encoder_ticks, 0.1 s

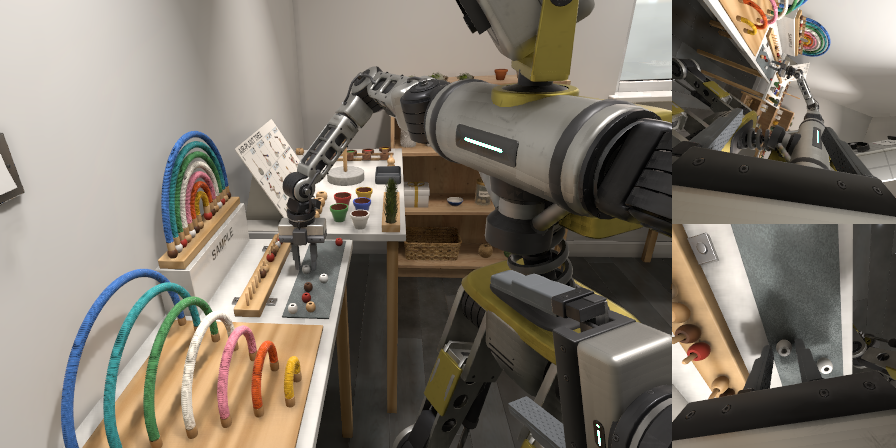R joints 72 100 -116 107 -102 48 -50, 226 -495 29, 0 0 -100, -88 48 0, 31. L joints 116 107 -122 125 -25 76 -173, 249 233 329, -9 -96 -25, 6 -26 96, 110. Torso joints 440. Base. Camera 488 456 587, -31 -85 -42, -93 37 -5
2872,3183,724,3271,883,2590,1482,31,3372,3270,657,3467,1765,2911,85,110,440,0,0,2048

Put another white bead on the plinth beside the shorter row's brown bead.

2863,3168,714,3258,880,2570,1489,31,3372,3270,657,3467,1765,2911,85,110,440,0,0,2048
